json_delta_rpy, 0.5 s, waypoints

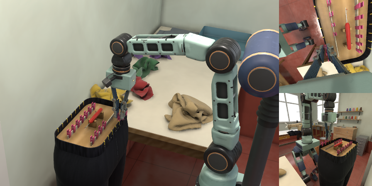R 436 -34 1038, 0 0 -100, 100 3 0, 11. Base. Camera -48 1117 1868, 29 -81 -51, -93 -37 6

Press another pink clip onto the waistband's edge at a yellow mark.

{"arm": {"position": {"x": -0.1, "y": 0.3, "z": -15.0}, "grip": 0.00}, "base": {"forward": -0.2, "left": 0.0, "turn_left": 0.0}}
